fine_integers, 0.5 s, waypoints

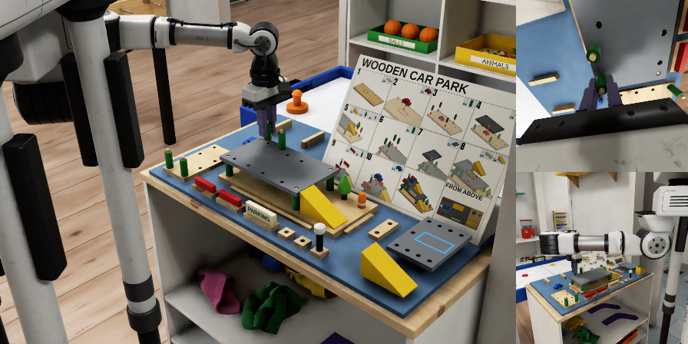R 667 -290 113, 0 0 -100, -81 59 0, 17. Base. Camera -668 -538 757, 85 18 -49, 18 -98 -4
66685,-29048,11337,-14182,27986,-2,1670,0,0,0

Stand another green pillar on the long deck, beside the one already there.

66672,-29050,10442,-14271,27983,-29,0,59,38,0
